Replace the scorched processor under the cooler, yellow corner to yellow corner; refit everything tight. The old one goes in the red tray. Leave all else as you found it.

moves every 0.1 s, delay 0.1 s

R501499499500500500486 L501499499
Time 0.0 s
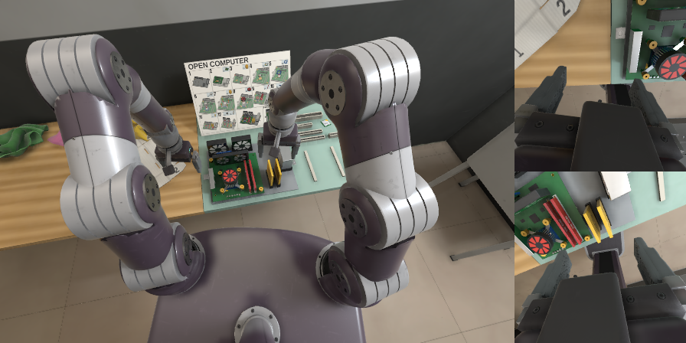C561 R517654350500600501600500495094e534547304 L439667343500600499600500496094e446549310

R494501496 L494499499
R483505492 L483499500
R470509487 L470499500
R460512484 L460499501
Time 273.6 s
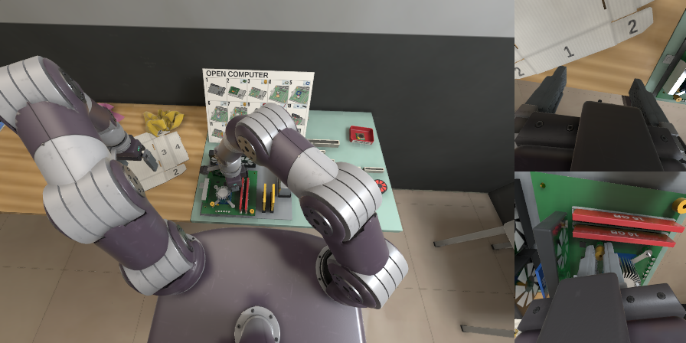C561 R479694339500600500515500401014e506579310 L402667344500600500600500496094e427556308

R501498500500557500500
R501498500500553500500
R501498500500533500500
hold
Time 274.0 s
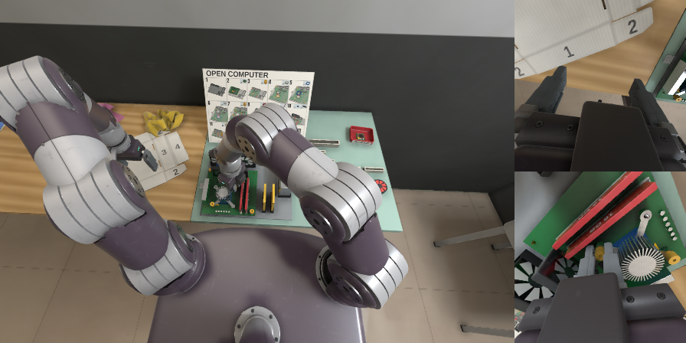C561 R479694339500600500442499419014e506579310 L402667344500600500600500496094e427555307

hold
R501498499500500500500
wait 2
R501498499500495500510
R501498499500487500507
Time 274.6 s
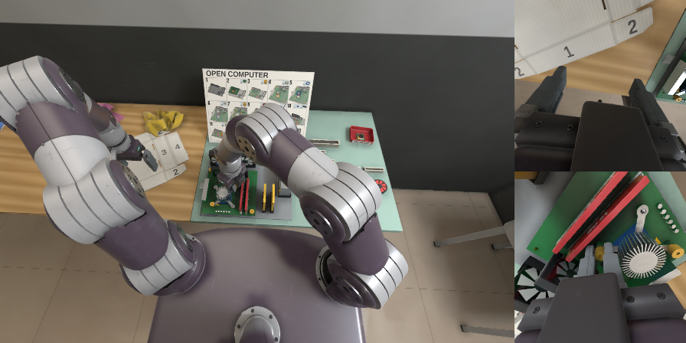C561 R479694339500600500439499421014e506579310 L402667344500600500600500496094e427555307

R501499499500470500500
R501500499500454500500
R501500499500445500500
R501499499500443500500
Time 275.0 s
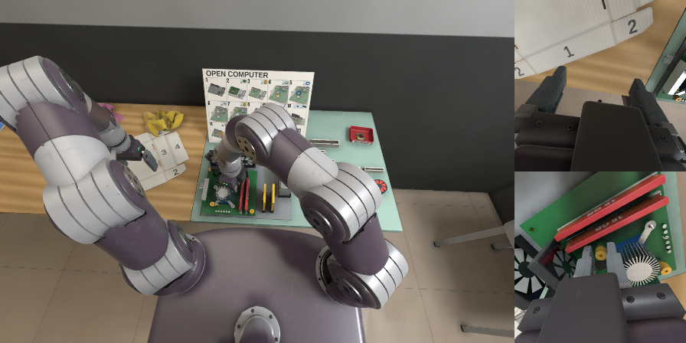C561 R479694339500600500485500401021e506579310 L402667344500600500600500496094e427555307

R501499499500444501500
R501499499500444501500
R501499499500444500500
R501499499500443500500
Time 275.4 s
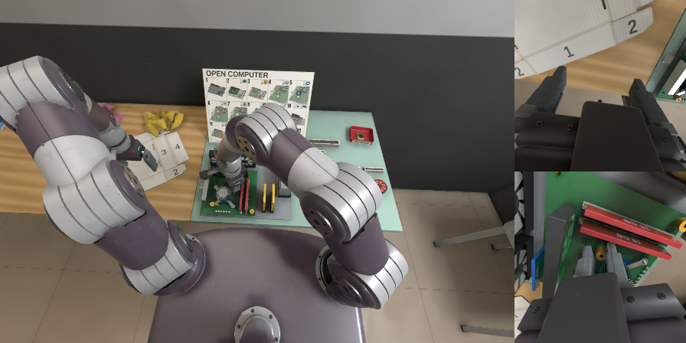C561 R479694339500600500555500417021e506578310 L402667344500600500600500496094e427555307

R501499499499443500500
R501499499499444500500
R501499499500444500500
R501499499500444501500
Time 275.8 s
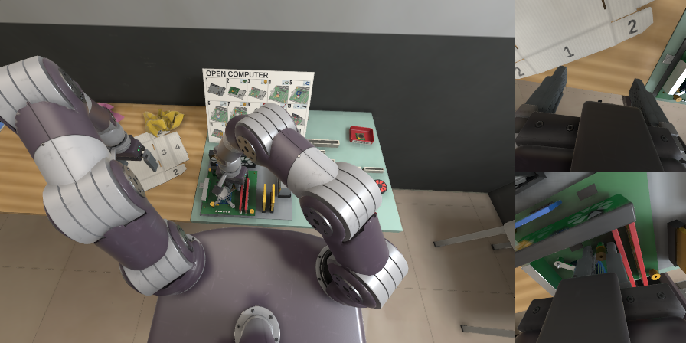C561 R479694339500600500600500496021e506578310 L402667344500600500600500496094e427555307

R500499499500443501500
R501500499500443500500
R501500499500444500500
R501499499500444500500
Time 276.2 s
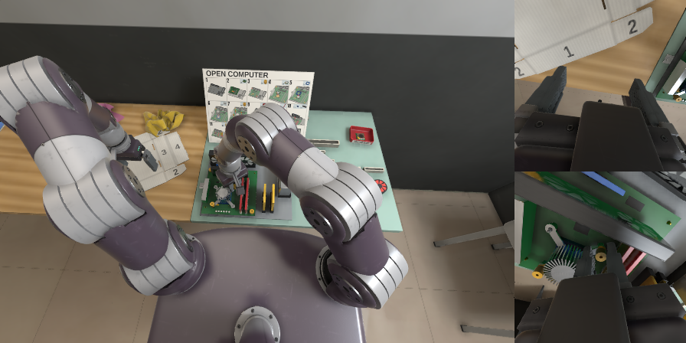C561 R479694339500600500570500572021e506579310 L402667344500600500600500496094e427555307

R501498499500444500500
R501499499500443500500
R501499499500443500500
R501499499500444500500
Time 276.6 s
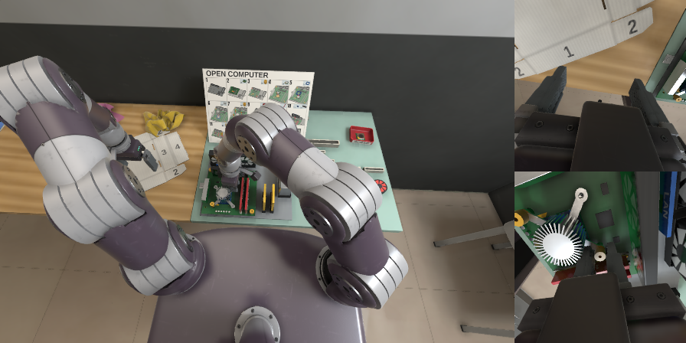C561 R479694339500600500494500600021e506578310 L402667344500600500600500496094e427555307

R500499499500444501500
R501499499500443501500
R501499499500443500500
R501499499500444500500
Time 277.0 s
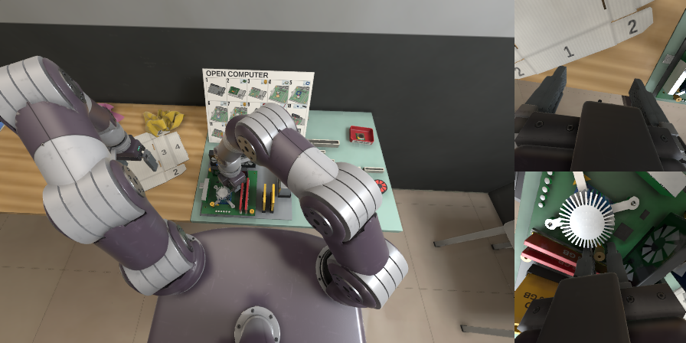C561 R479694339500600500429500570021e506578310 L402667344500600500600500496094e427555307

R501500499500444500500
R501500499500444500500
R501499499500444500500
R501498499500448501479
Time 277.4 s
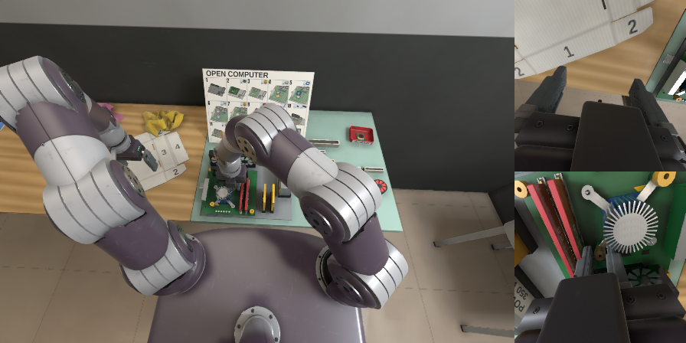C561 R479694339500600500401500484021e506579310 L402667344500600500600500496094e427555307

R501499499500471501500
R501500499500500500500
R501500499500528500500
R501500499500547500500
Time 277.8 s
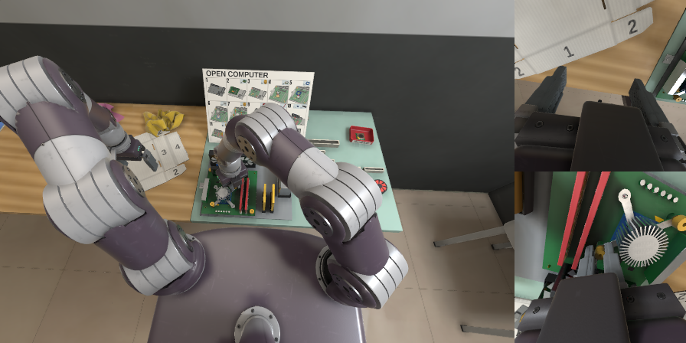C561 R479693339500600500409500458015e506578310 L402667344500600500600500496094e426555308

R500500499500555500500
R500500499500557500500
R500500499500557500500
R500500499500557499500
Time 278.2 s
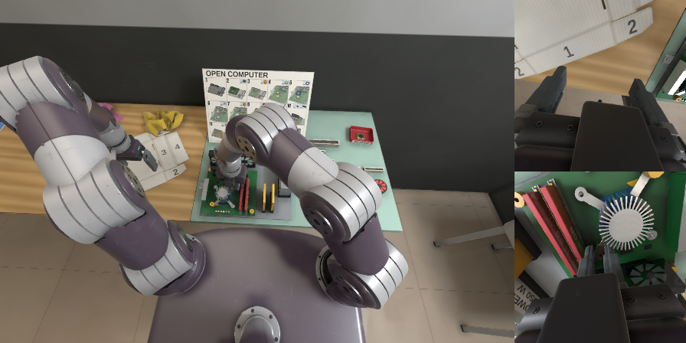C561 R479694339500600500403500526015e505578310 L402667344500600500600500496094e426556307

R500499499500557499500
R499499499500557500500
R499499499500557500500
R499499499500557500500
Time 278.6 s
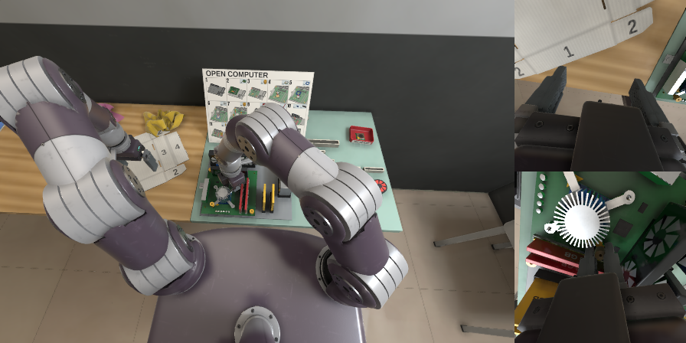C561 R479694339500600500464500593015e506578310 L402667344500600500600500496094e426556307

R499499500500556500500
R499499500500557500500
R499499500500557500500
R499499500501557500500
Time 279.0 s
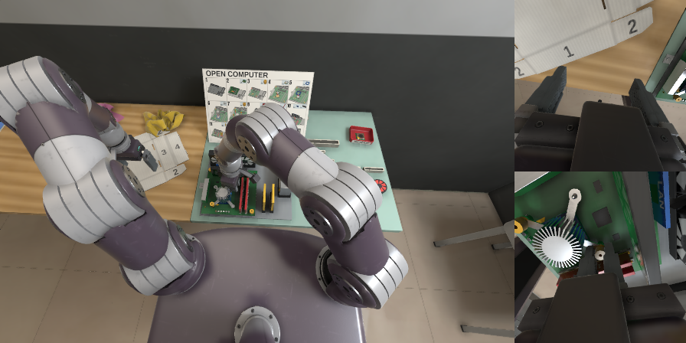C561 R479694339500600500536500593015e506578310 L402667344500600500600500496094e426556308

R499499501501557500500
R499499501500557500500
R499499501501557500500
R500499501501557500500
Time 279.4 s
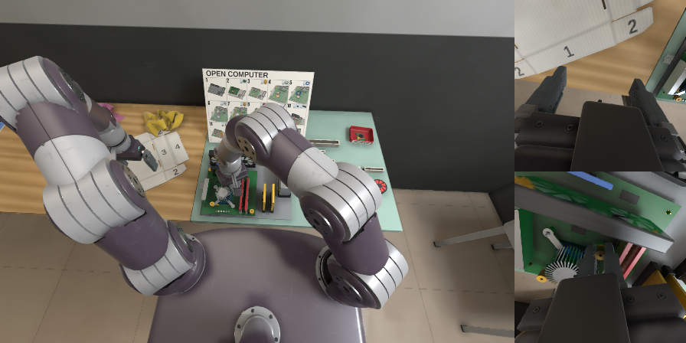C561 R479694339500600499593500536015e506578311 L402667344500600500600500496094e426556308

R500499501501557500500
R500499501501557500500
R500499501501557499500
R500499501501556499500
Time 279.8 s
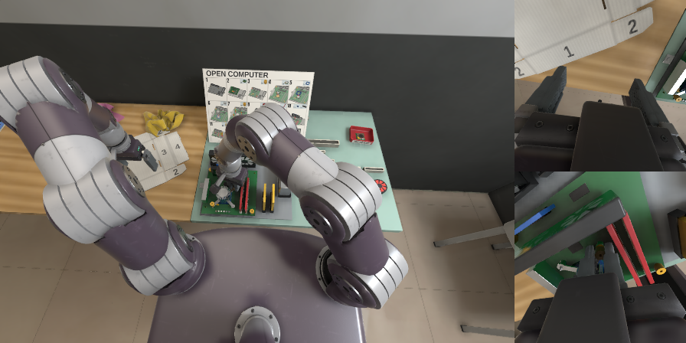C561 R479694339500600499584500445015e506578310 L402667344500600500600500496094e427556308

R501499501501556499500
R501499501501557500500
R501499500501557500500
R501499500501557499500
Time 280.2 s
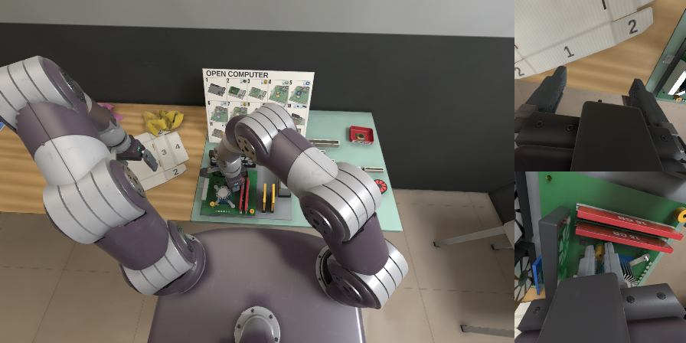C561 R479694339500600500526500403015e506578310 L402667344500600500600500496094e427556308

R501499500501557499500
R501499500501553500500
R501499500500533500500
R501499499500512500500
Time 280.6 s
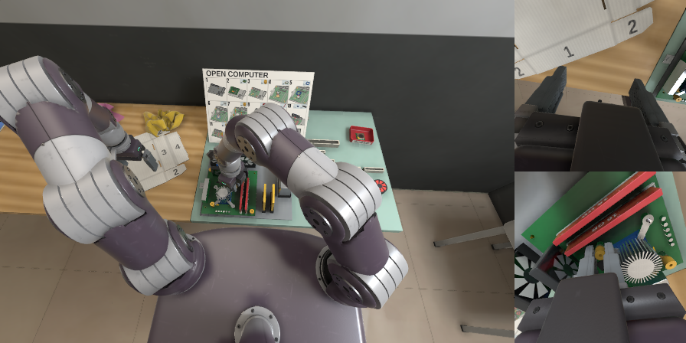C561 R479694339500600500442500419015e506579310 L402667344500600500600500496094e427555307

hold
hold
R501499499500495500510
R501499499500487500506
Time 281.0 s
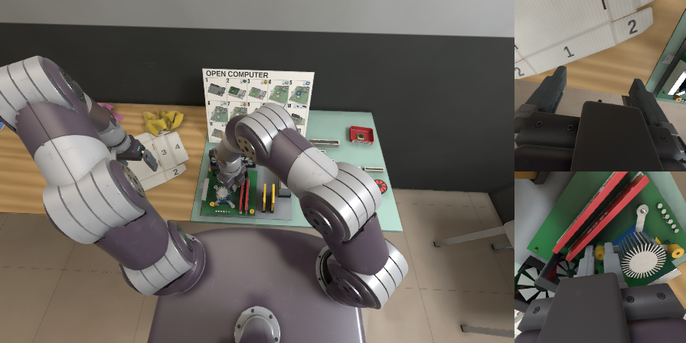C561 R479694339500600500438500422015e506579310 L402667344500600500600500496094e427555307

R501499499500470500500
R501499499500454500500
R501499499500446501500
R501499499500443501500
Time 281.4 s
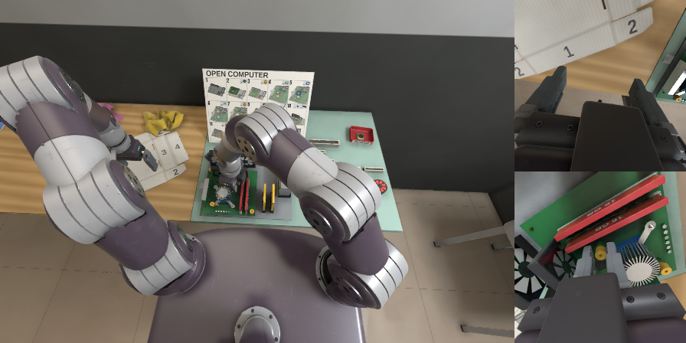C561 R479694339500600500485500401021e506578310 L402667344500600500600500496094e427555307

R501499499500443500500
R501499499500444500500
R501499499500444500500
R501499499500444500500
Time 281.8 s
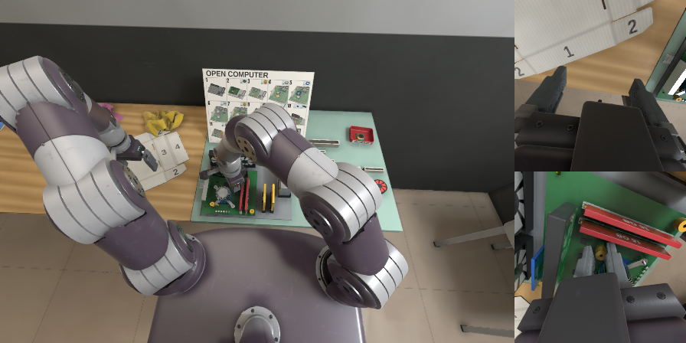C561 R479694339500600500564500423021e506578310 L402667344500600500600500496094e427555307

R501500499499443500500
R501500499499443500500
R501499499500444501500
R500499499500444501500
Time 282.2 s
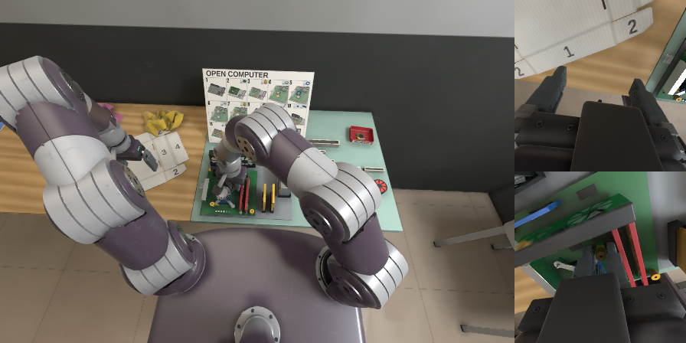C561 R479694339500600500599500486021e506579310 L402667344500600500600500496094e427555307

R501499499500444500500
R501499499500443500500
R501499499500444500500
R501499499500444500500
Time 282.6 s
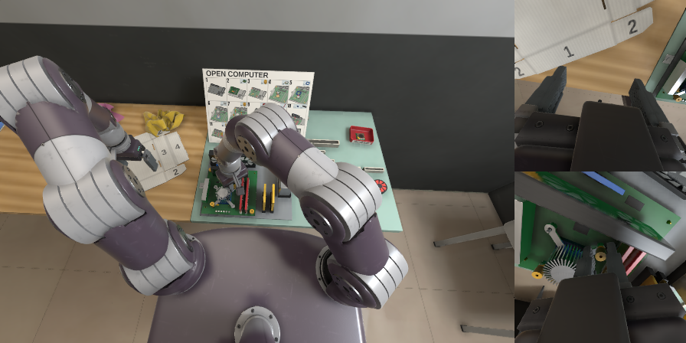C561 R479694339500600500577500564021e506578310 L402667344500600500600500496094e427555307

R501499499499443500500
R501499499499443500500
R501499499500444501500
R500499499500444501500
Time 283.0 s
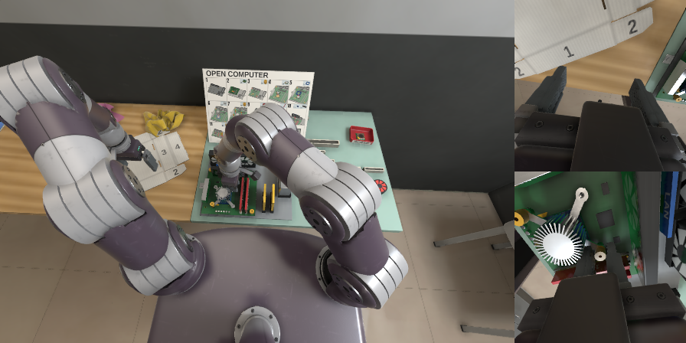C561 R479694339500600499504501600021e506579310 L402667344500600500600500496094e427555307

R501499499500444500500
R501499499500444500500
R501499499500443501500
R501499499500443501500
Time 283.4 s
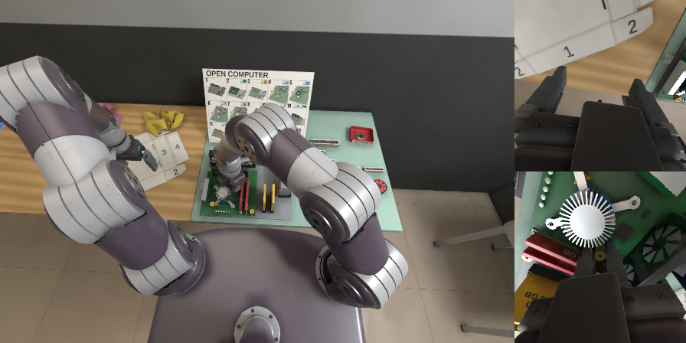C561 R479694339500600499429501570021e506579310 L402667344500600500600500496094e427555307

R501499499500444501500
R501499499500449500479
R501499500500471500500
R500499500500499500500
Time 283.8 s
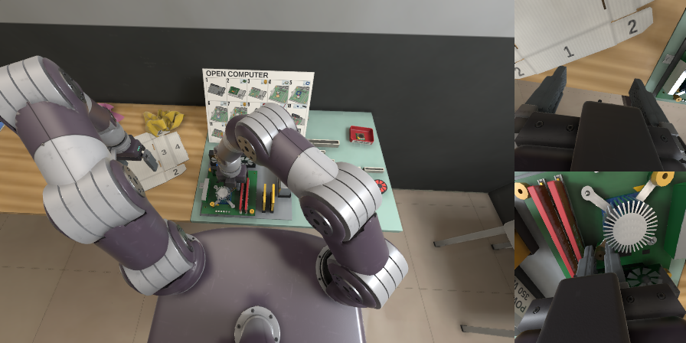C561 R479694339500600500400500491014e506579310 L402667344500600500600500496094e427555307

R500500500501526500500
R500500499501543500500
R500499499501550500500
R500499499500552500500
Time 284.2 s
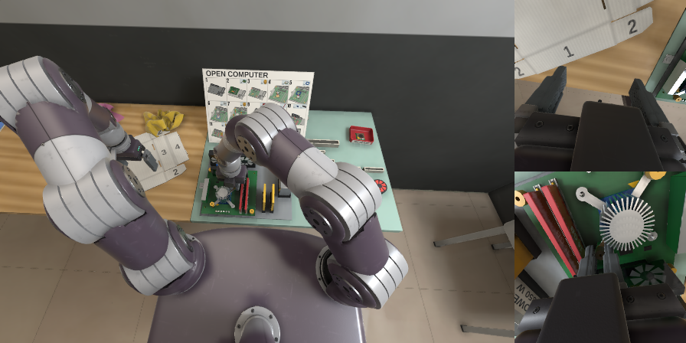C561 R479694339500600500403500523014e505579310 L402667344500600500600500496094e426556308

R500499499500552500500
R500499499500552500500
R500499499501553500500
R500499500501553500500
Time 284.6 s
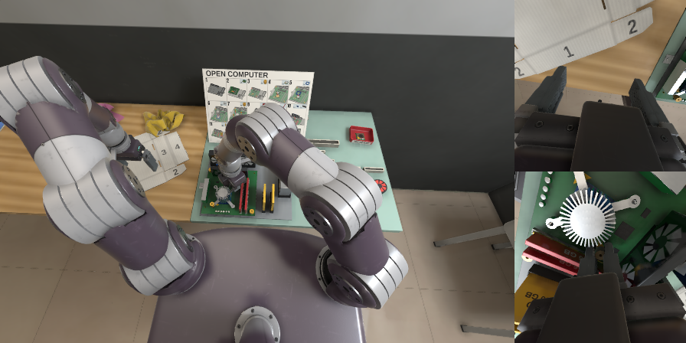C561 R479694339500600500453500588014e506578310 L402667344500600500600500496094e426555307

R499499500500552500500
R499499500500552500500
R499499500500552500500
R499499500500552500500
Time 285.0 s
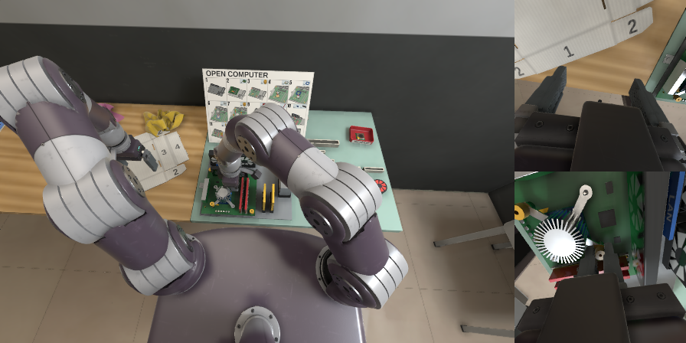C561 R479694339500600500527500596014e505579310 L402667344500600500600500496094e426556308

R500499500501553500500
R500499500501553500500
R500499500501553500500
R500499500501553500500
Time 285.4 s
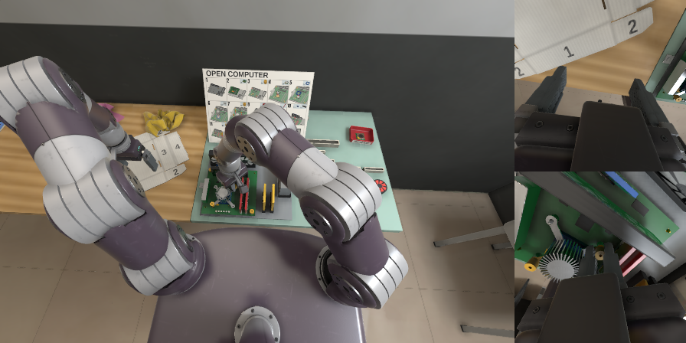C561 R479694339501600500580500560014e506579310 L402667344500600500600500496094e426556308

R500499500501553501500
R500499500501553500500
R500499499500553500500
R500499498500552500500
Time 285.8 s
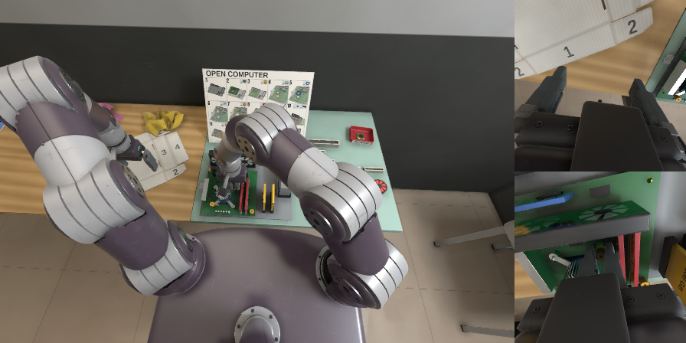C561 R479694339500600500599500487015e505579310 L402667344500600500600500496094e426555307

R500499499501552500500
R500499499501549500500
R500499499500532500500
hold
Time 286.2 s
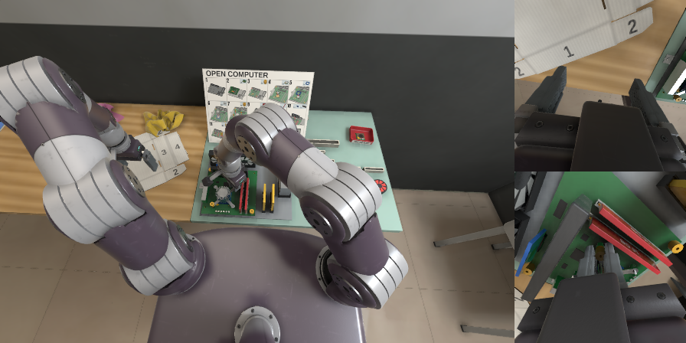C561 R479694339500600500564500423015e506578310 L402667344500600500600500496094e426556308

R500499500
hold
R500499500501504500500
R500499500501522500500
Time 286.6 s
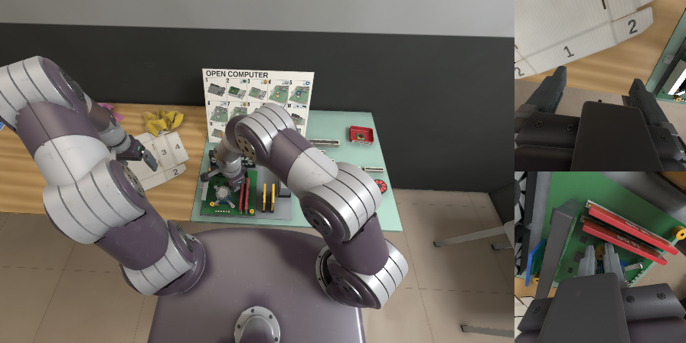C561 R479694339500600499555499417014e506579310 L402667344500600500600500496094e426556308

R500499500500538500500
R500499500500529500500
R500499500501512500500
hold
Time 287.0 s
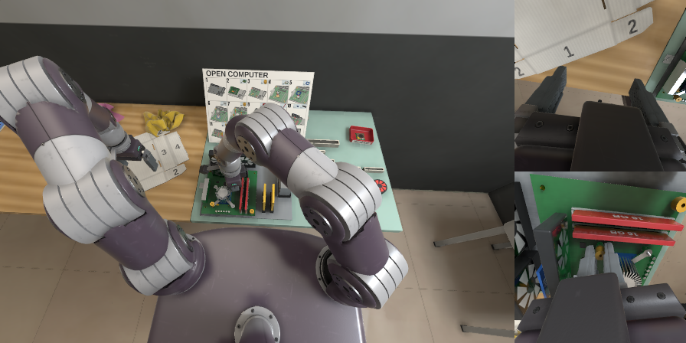C561 R479694339500600499521499402014e506579310 L402667344500600500600500496094e426556308

hold
R500499500500501501510
R500499500500501501507
R501497499
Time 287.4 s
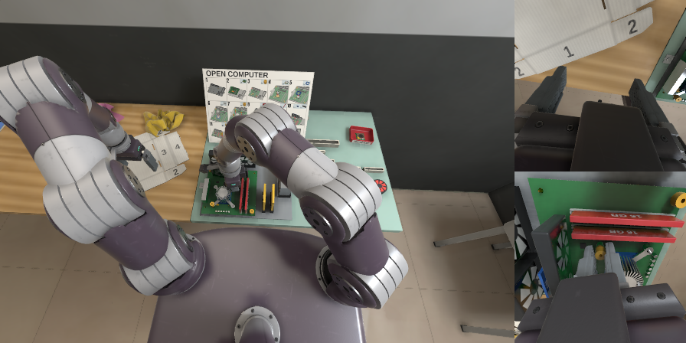C561 R479693339500600500519500402024e506578310 L402667344500600500600500496094e426556308

R502487499
R502473498
R502460498
R505453498500497499500
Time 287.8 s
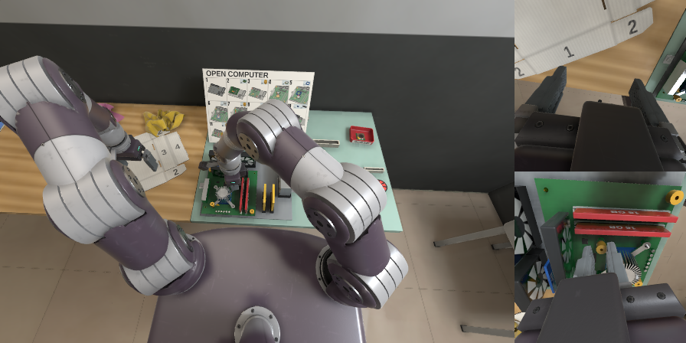C561 R479688339499600500518500402021e507574308 L402667344500600500600500496094e427555307

R521462497500485499500
R540476494499471500500
R552489493499461500500
R556496492500456500505
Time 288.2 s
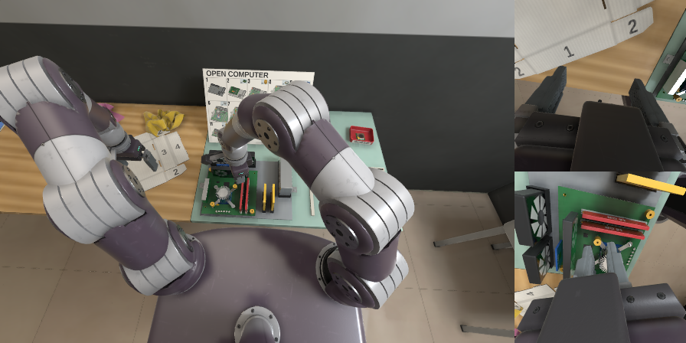C561 R488673338500600500539500408021e516561304 L402667344501600500600499496094e427555308

R556499491500455500500
R556500491500455499500
R556501491500454499500
R556502492499454499500
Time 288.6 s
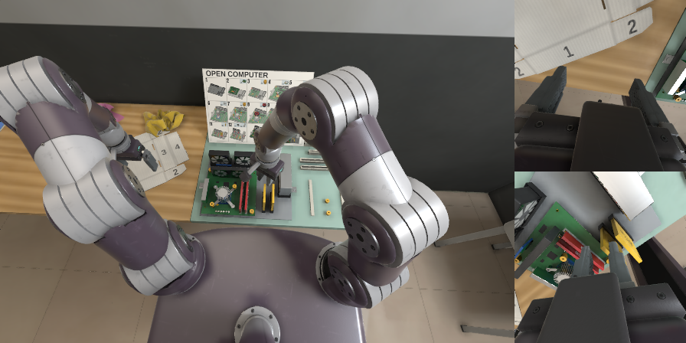C561 R514672335499600501590501457026e531554303 L402667344501600500600499496094e426556308

R556505492499455499500
R555510491500455499500
R554515491500454499500
R553519491500454499500
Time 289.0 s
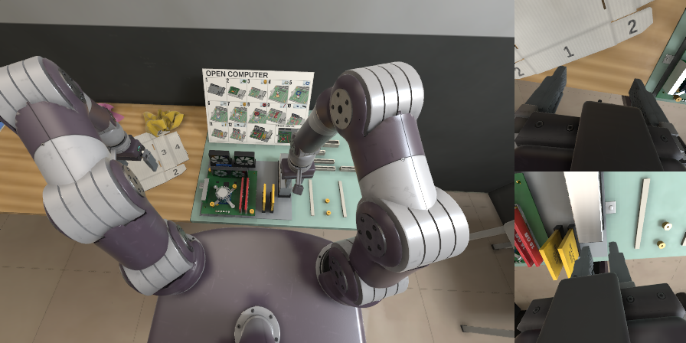C561 R534674333499600500599501514026e541554304 L402667344501600500600499496094e426556308

R551521492500454500500
R550523492500455500500
R548523493501457499500
R544523493501461499500
